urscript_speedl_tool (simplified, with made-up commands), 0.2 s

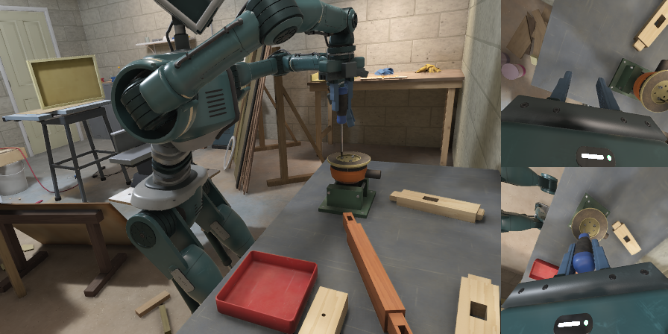R 232 175 893, 0 100 1, 95 0 31, 28. L 315 269 1092, 30 95 -9, -31 1 -95, 46. Base. Camera 1227, -3 34 94, 100 10 0

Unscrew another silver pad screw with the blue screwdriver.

right: speedl(in_tool([0.001, -0.001, 0.022, 0.01, 0.00, 0.02]), a=5)
right: rq_move(254)
left: speedl(in_tool([0.000, 0.000, 0.000, 0.00, 0.00, 0.00]), a=5)
left: rq_move(147)
set_base([0.000, 0.000, 0.00])
